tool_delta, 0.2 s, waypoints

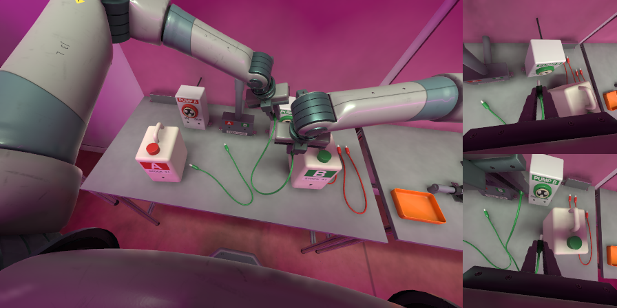R 206 487 350, 18 93 33, 97 -11 -22, 14. L 168 486 509, 39 88 28, 92 -34 -22, 14. Base. Camera 727, 0 82 57, 100 0 0

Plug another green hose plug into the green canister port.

R474493540503500492486 L487503559484500489486 B500500500
